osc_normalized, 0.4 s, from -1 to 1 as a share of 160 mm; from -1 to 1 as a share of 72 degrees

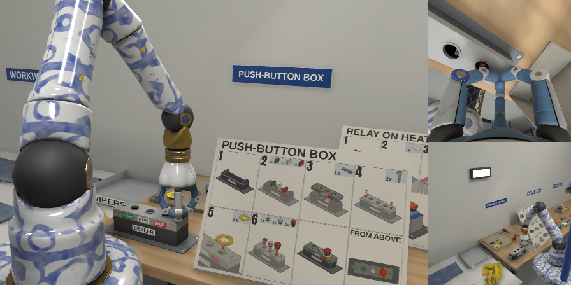R 416 -41 65, 1 -1 -100, -7 -100 1, 3, tips 0 -9 132, 9 5 132, -8 6 132. Base. Camera -391 -416 468, 92 33 -23, 34 -94 3

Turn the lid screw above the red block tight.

[0.003, -0.001, -0.002, 0.002, -0.003, -0.529, 1.00, 0.000, -0.010, 0.010, 0.023, 0.012, 0.021, -0.025, 0.015, 0.024, 0.000, 0.000, 0.000]
